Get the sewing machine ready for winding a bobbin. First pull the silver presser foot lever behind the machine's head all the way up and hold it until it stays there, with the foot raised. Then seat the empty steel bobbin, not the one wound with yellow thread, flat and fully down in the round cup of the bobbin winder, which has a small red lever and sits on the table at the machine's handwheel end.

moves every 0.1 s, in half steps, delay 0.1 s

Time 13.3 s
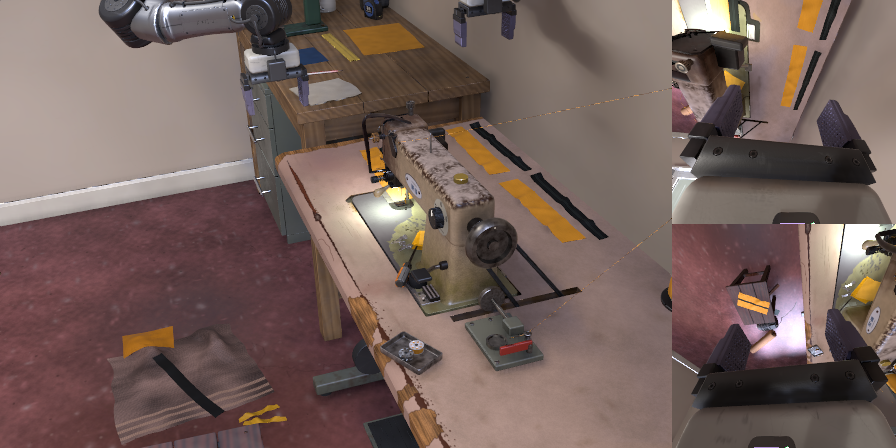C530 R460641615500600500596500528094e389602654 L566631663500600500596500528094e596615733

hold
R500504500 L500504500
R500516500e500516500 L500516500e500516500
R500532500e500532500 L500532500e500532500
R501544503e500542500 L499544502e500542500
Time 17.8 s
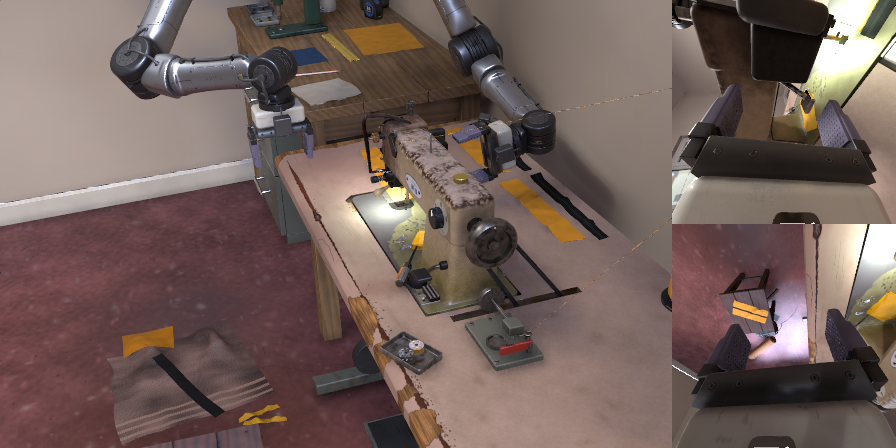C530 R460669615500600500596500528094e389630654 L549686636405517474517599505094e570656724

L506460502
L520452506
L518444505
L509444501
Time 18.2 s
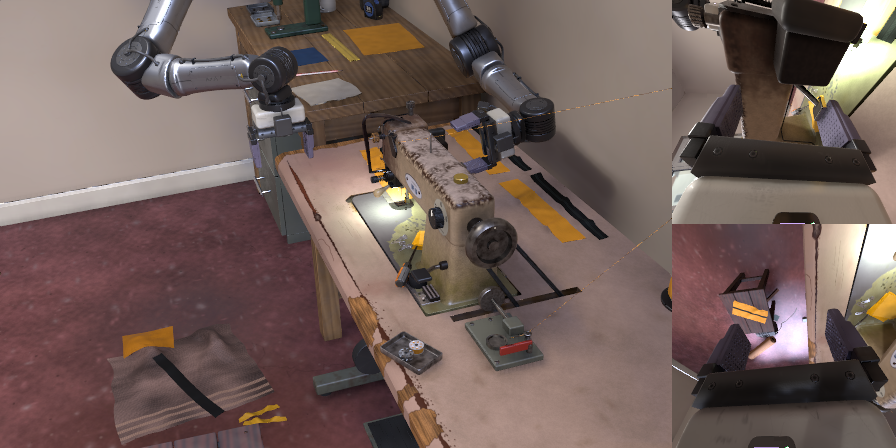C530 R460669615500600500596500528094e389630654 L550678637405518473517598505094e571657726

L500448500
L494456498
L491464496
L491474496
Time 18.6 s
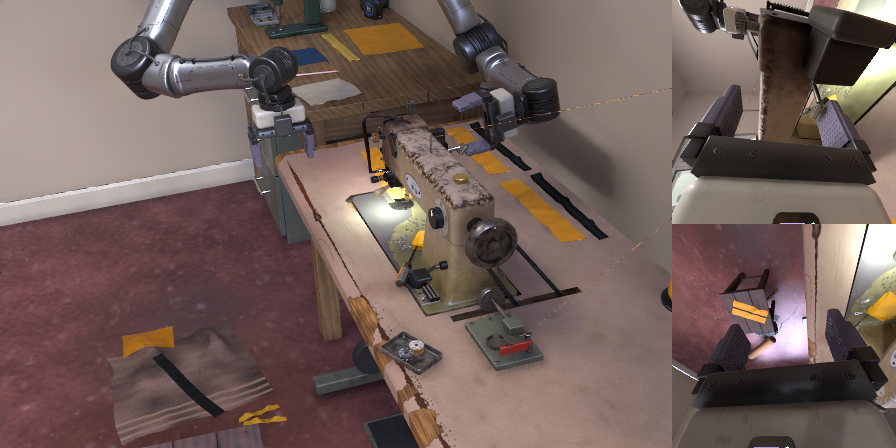C530 R460669615500600500596500528094e389630654 L550667637405518474517598505094e574656728

L492482497
hold
L495492497
hold
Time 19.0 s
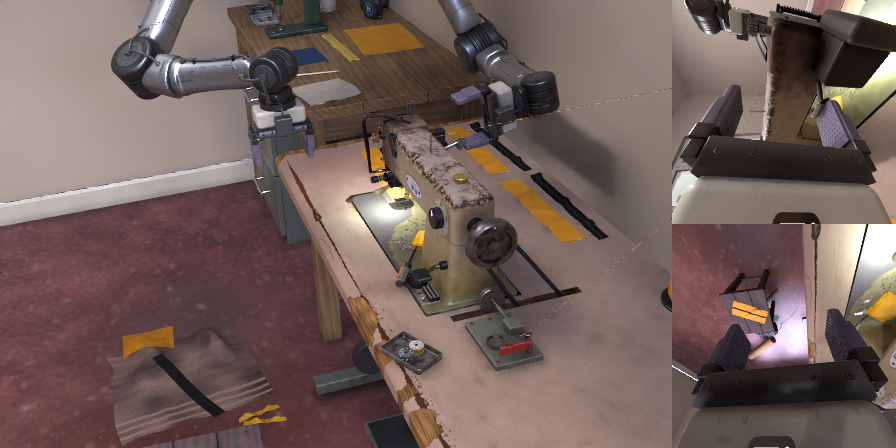C530 R460669615500600500596500528094e389630654 L550665637405518474518598505094e574656728

hold
L513502502
L531508507
L541512511
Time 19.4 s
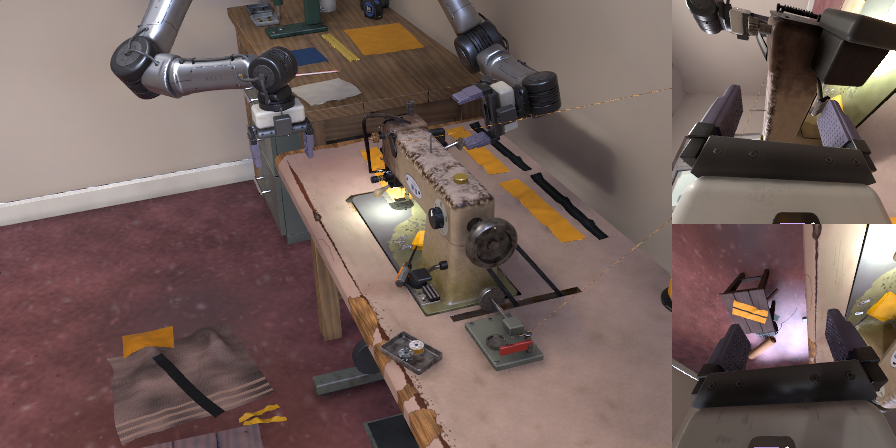C530 R460669615500600500596500528094e389630654 L551665637405518474517598505094e575656728

L536508511
L521504505
hold
hold
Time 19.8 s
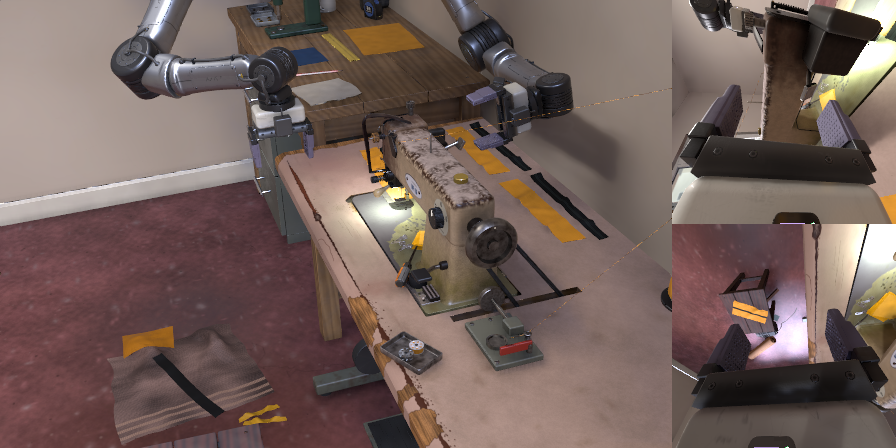C530 R460669615500600500596500528094e389630654 L558666639405517474516599505094e577655729

hold
hold
B505500501
B514500502
B524500503
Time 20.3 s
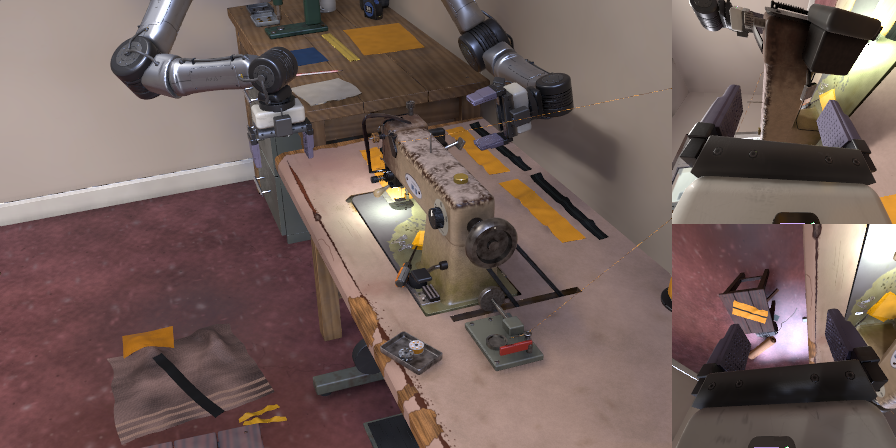C530 R460669615500600500596500528094e389630653 L558667638405517473516599505094e577655728

B534500504
B542499505
B550499506
B557499507
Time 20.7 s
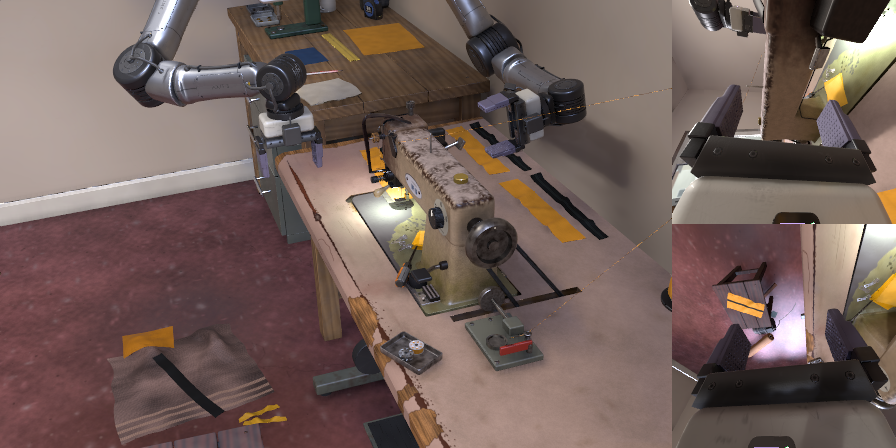C530 R466669601500600500596500529094e394630639 L563666626405517472516599505094e581655716

B562499508
B565499509
B567498509
B568497509
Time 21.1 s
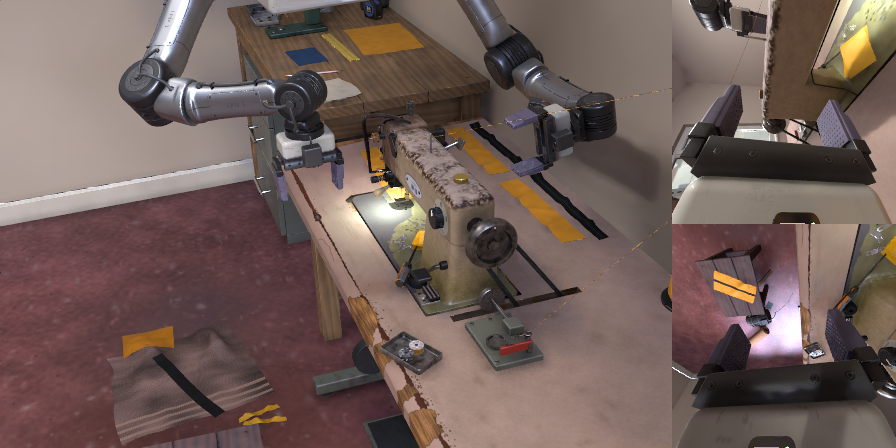C530 R476669575500600500595500531094e403630612 L573666603406517470516599506094e589655693

B567496508
B565496508
L499500502 B561497508
B556497508
